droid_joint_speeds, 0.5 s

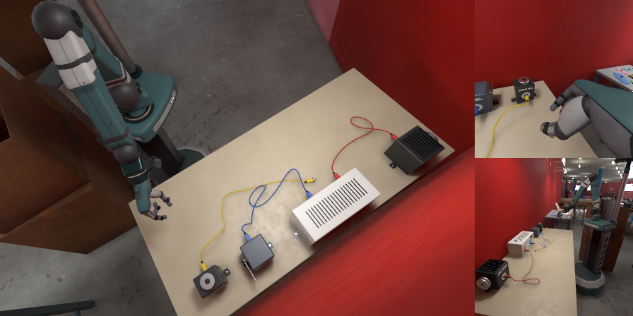R joints 55 8 145 -18 44, 342 -337 1013, 50 2 -87, 3 -100 -1, 17, tips 15 25 124, 15 69 126, 6 43 74. Torso joints 668. Base. Camera 719 -437 1844, -22 38 -90, 94 32 -10

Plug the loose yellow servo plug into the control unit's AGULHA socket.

[0.00, 0.00, 0.00, 0.00, 0.00, 0.83, 0.000, 0.000, 0.000, 0.000, 0.000, 0.000, 0.000, 0.000, 0.000, 0.000, 0.000, 0.000, 0.093]
